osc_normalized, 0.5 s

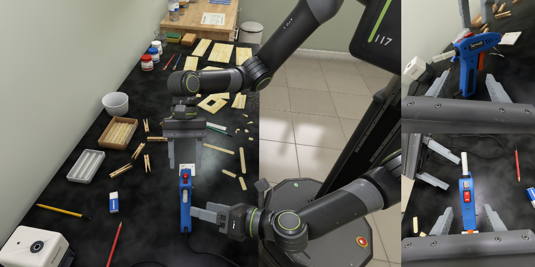R 594 -220 118, 31 48 -82, 84 -54 0, 58. L 617 -103 73, 45 -83 -33, -75 -15 -64, 68. Camera 818 152 642, -43 -58 -69, -82 58 2

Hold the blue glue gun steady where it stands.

[0.080, 0.134, -0.224, -0.009, 0.000, -0.012, -0.05, 0.000, 0.000, 0.000, 0.000, 0.000, 0.000, -0.24]
